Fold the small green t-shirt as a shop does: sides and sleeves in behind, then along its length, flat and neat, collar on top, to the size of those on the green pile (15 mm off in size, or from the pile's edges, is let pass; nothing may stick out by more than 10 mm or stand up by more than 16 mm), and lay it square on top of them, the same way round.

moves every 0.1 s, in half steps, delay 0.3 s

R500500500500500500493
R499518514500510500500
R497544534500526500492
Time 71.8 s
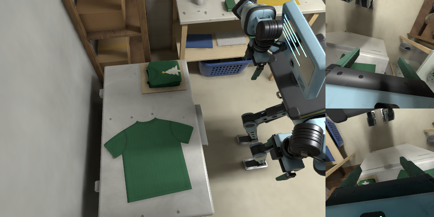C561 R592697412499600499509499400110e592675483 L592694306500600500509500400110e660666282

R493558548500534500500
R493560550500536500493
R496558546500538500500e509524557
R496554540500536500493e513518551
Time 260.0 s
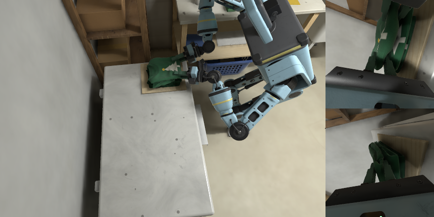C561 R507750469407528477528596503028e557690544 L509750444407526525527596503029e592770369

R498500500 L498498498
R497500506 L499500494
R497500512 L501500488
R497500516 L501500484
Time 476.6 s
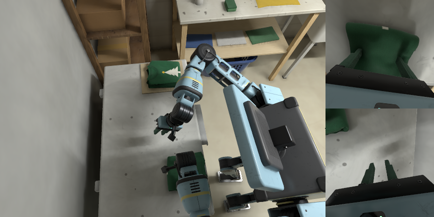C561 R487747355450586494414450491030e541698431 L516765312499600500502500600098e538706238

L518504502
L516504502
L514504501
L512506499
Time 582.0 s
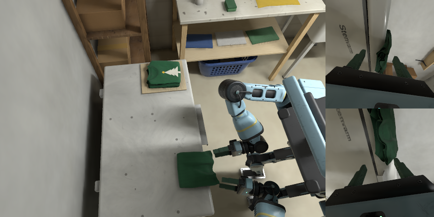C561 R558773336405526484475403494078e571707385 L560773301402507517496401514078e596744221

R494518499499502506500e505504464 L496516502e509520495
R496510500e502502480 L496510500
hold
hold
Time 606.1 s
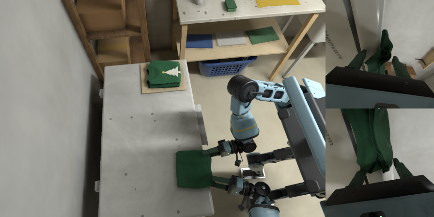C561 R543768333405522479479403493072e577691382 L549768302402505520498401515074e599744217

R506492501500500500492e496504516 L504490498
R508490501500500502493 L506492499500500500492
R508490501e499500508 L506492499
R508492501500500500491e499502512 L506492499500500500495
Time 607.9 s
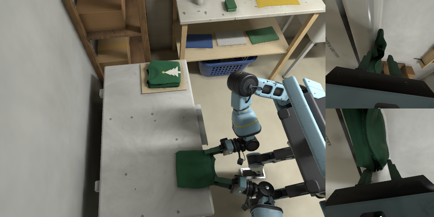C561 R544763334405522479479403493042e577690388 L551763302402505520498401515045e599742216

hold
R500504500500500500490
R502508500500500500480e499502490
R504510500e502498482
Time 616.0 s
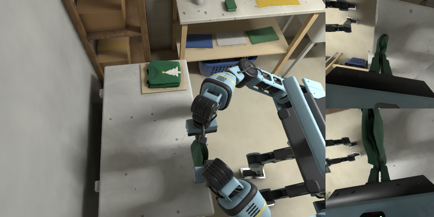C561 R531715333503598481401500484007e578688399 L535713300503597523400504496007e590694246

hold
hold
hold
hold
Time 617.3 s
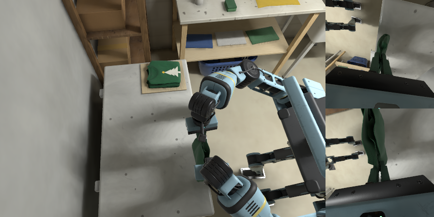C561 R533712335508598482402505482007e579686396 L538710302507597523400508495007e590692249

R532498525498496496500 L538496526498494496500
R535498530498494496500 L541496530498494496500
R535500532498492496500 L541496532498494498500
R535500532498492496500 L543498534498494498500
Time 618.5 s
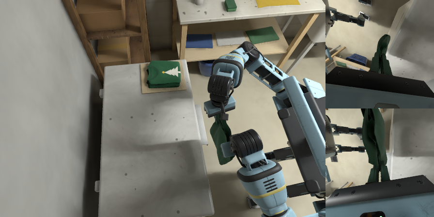C561 R555712354515597480405509469007e585688424 L563709322508597521403513481007e592688249

R524500524500494496500e516500526 L528500527
R518500522 L522500522500496498500
R514498517500496498500 L518500518
R511500511 L513500513
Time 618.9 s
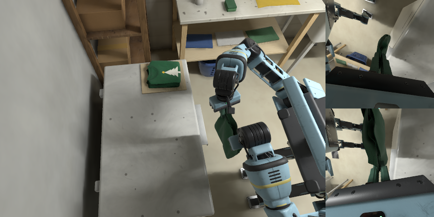C561 R561712361517597482407510465007e588690431 L571709329509597522404514476007e592687251

R507500509 L509500509500498500500
hold
hold
hold
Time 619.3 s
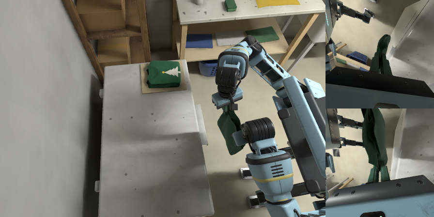C561 R564712364519597482408511463007e591690434 L574709333509597522404515475007e592686253

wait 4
B502498499
B505494497
B510489494
B514485492
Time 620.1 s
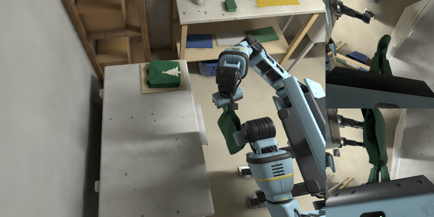C561 R564712364519597482408511463007e591690435 L574709333509597523404515474007e592685253

B517481490
B520478488
B524474486
B527471484
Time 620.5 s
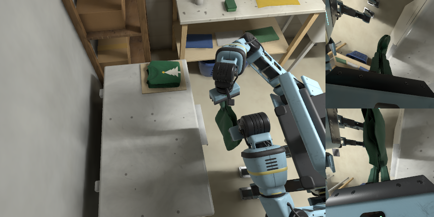C561 R560712370518597482407511464007e588690440 L570709338509597522404515476007e587685258

L498500502 B529468483
B530466482
B532465481
B533464480
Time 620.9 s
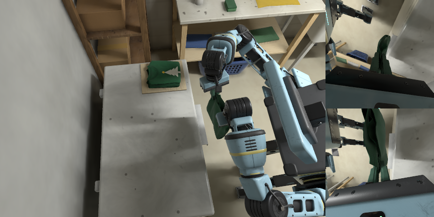C561 R551712385518597481406511468007e582690454 L560709353510597522403515480007e573685273

B534463480
B534462480
B534462480
B533463480
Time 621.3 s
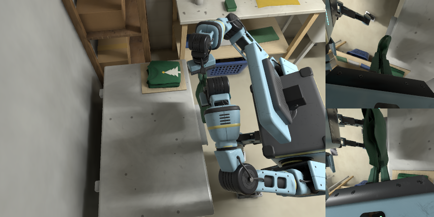C561 R539712407517597480404511474007e574690474 L546709375511597521402515486007e554685294

B532465481
B530467482
B528469483
B526471484
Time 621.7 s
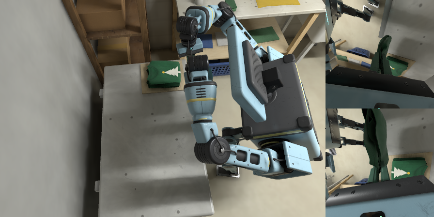C561 R527712432515597479403511480007e567690496 L532709399513597520401515492007e536685317

B524474486
B520478488
B517482490
B513486492
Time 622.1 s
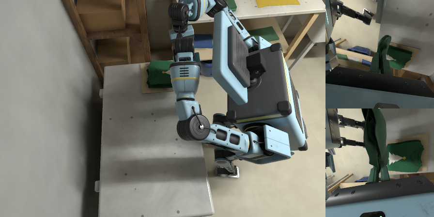C561 R519712453514597478402511485007e562690515 L522709419514597520401515497007e521685338

B509490495
B506494497
hold
hold
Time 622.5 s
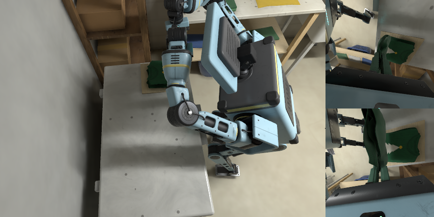C561 R514712465514597478401511488007e559690526 L516709432515597519401515500007e513685350

hold
hold
hold
hold
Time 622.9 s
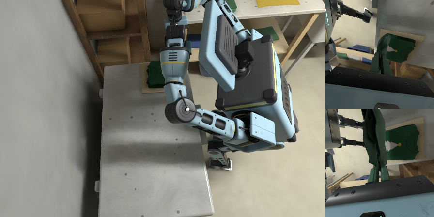C561 R514712467514597478401511489007e559690528 L515709434515597519401515501007e511685353

hold
hold
hold
hold
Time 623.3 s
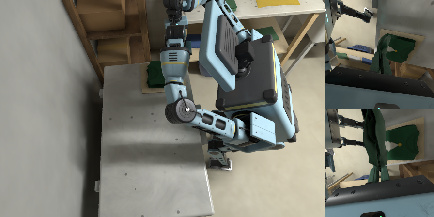C561 R514712467514597478401511489007e559690528 L516709434515597519401515501007e511685353

R501500504 L501500504
R503500508500500498500 L501500508500500498500
R504502513 L502502514
R505502517501502496500 L503504518501502496500
R507504517501502494500 L505506517501502494500
R507506515 L505506515
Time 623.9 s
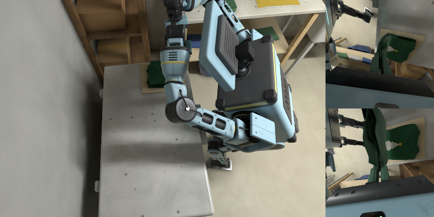C561 R514712469514596478401512488007e559690528 L516709435515597519401516501007e511685354

R506508511501502496500 L504508511499502496500
R505508507501502494500 L505510505501502494500
R505510503499502494500 L502512502501500494500
R502512502499500494500 L500512500501500494500
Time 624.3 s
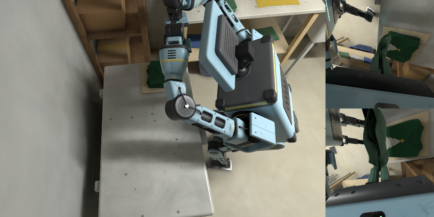C561 R515713472517596478402515489007e560692530 L517710439518596519402519502007e511686357

R502510500 L502510502
R502508500501500496500 L502506500500500498500
hold
L500502500
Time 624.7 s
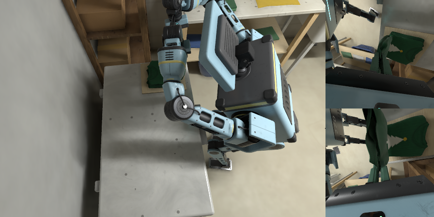C561 R516716473521595478402519490007e560693531 L517713440523595520403523502007e510689358

hold
hold
hold
hold
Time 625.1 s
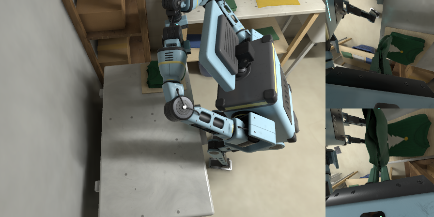C561 R516717473522595478403520490007e560693531 L517713440523595519403524502007e510690358

hold
R498504500 L498504500500500498500
R496510499500500498500 L496510499
R494514499499500496500 L492514499501500496500
R492514499499500494500 L490514500501500494500
R488514500501500494500 L486514498499500494500
R486514500501500496500 L484514499499502496500
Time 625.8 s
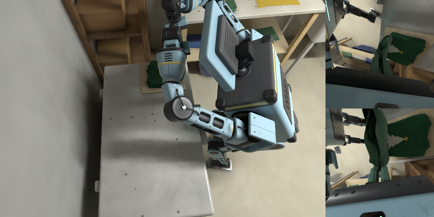C561 R516718473523595478403521490007e559694531 L517715440524595519403524502007e509690357

R482512499499502496500 L480514500501500496500
R478512500499502494500 L476512500501500494500
R476514500501500494500 L473512499e498506500
R475514498501500496500 L474514501499500496500
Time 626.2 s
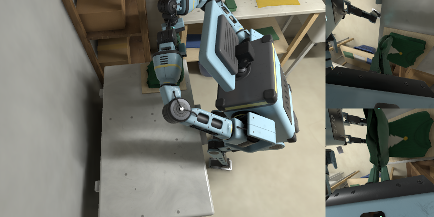C561 R513721473526594478404524490007e557695530 L513718439528594519404528503007e508694357

R477514498501500496500e485502486 L476514500499500496500
R478516500e485500486 L475516498499500496500
R478516500499500496500e483504487 L475516498499500496500
R480516500499500496500 L478516500501500496500
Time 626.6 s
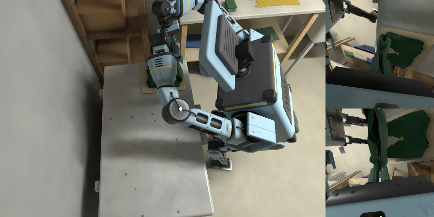C561 R508724473529593478404528491007e553697527 L508721439532593520405532502007e507696358

R482514499501500496500 L480516502
R484514501 L480514500500500498500
R486512498500500498500 L484514499500500498500
R486510500500500498500 L486514500500500498500
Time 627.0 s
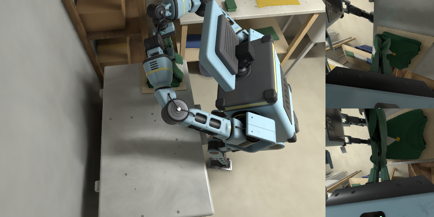C561 R503727472532592478405531490007e549697524 L502725439535592520406535503007e506699359

R488510500500500498500 L487510498500500498500
R492508499500500498500 L492508499500500498500
hold
R500502500 L498502500
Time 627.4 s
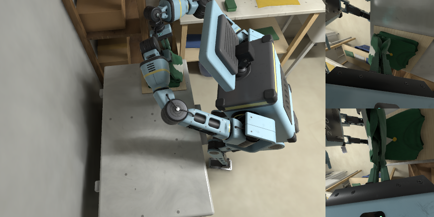C561 R500730472534592479406532490007e547699521 L499728439536591520407536503007e506701360

hold
R500500500
hold
hold
hold
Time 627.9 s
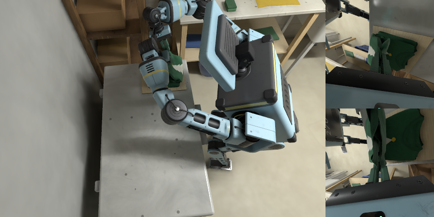C561 R499731472534591478406533490007e546700521 L498728439536591519407537502007e505702360

hold
R496502501500500498500 L496502499
R492504499 L492504499500500498500
R488508500 L488508500
R488510500502500498500 L486510500502500498500
R486512500501500496500e494496487 L484512501502500498500
R484512499e491496485 L484514499499500496500
R484512499499500496500e489498484 L482516499499500496500
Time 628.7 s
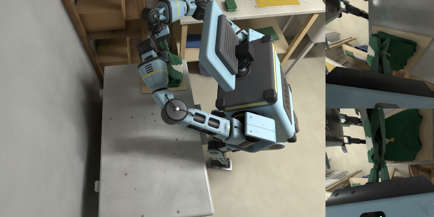C561 R497732472535591478406534490007e545700520 L496729439537591519407537502007e505703361

R484516499e489498484 L482516499
R482516499500500498500 L482518499500500498500
R482518499502502498500 L480520500499500496500
R482520499501500496500 L480522500501500496500
